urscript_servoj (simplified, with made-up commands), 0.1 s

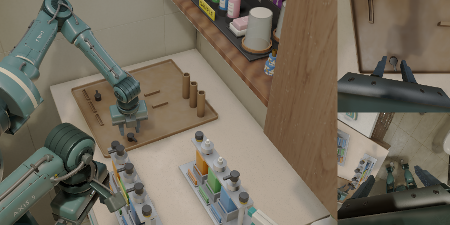R joints 119 15 -92 87 118 -97 74, 416 -9 353, 0 0 -100, 0 -100 0, 110. L joints 52 107 -85 122 74 -67 148, 211 510 46, -13 17 -98, 79 61 0, 39. Torso joints 463. Base. Camera 750 -380 1063, -30 67 -67, 92 39 -2
right: servoj([2.0823, 0.2595, -1.6048, 1.5252, 2.0618, -1.6876, 1.2864])
right: rq_move(0)
left: servoj([0.9038, 1.8732, -1.4888, 2.1238, 1.2999, -1.1751, 2.5848])
left: rq_move(165)
set_torso([0.463])
set_base([0.000, 0.000, 0.0000])

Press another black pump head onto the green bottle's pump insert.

right: servoj([2.0824, 0.2602, -1.6047, 1.5260, 2.0619, -1.6875, 1.2867])
left: servoj([0.8793, 1.8305, -1.5213, 2.0904, 1.2658, -1.1320, 2.6088])
set_base([0.000, 0.000, -0.0003])
